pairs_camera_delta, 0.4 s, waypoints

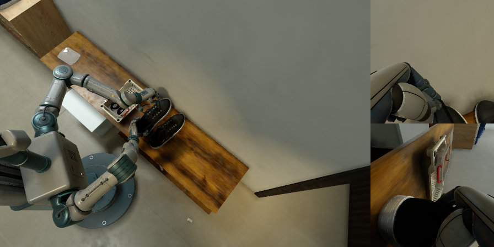R -264 23 1440, 57 -28 77, -67 -70 23, 72, tips 12 12 122, 20 98 120, 2 99 123, -13 93 120, -28 92 103. L -163 -135 1385, 42 34 84, -59 81 -3, 0, tips 18 -46 123, 23 -55 121, 6 -36 75, -8 -29 64, -17 -31 56. Camera 1849, 4 -35 -94

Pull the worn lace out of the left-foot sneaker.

R: position x=+1 y=+2 z=+4 rotation rx=-0.6 ry=+0.0 rz=+0.1 grip=-15 thumb thumb_x=+6 thumb_y=+30 thumb_z=-6 index index_x=+1 index_y=-16 index_z=+2 middle middle_x=+2 middle_y=-15 middle_z=+0 ring ring_x=+0 ring_y=+0 ring_z=-1 | L: position x=+2 y=-27 z=-79 rotation rx=+8.2 ry=+6.8 rz=-1.3 thumb thumb_x=+0 thumb_y=-21 thumb_z=-10 index index_x=-3 index_y=+17 index_z=-7 middle middle_x=+0 middle_y=+1 middle_z=-3 ring ring_x=+0 ring_y=+0 ring_z=+0 little little_x=+0 little_y=+0 little_z=+1
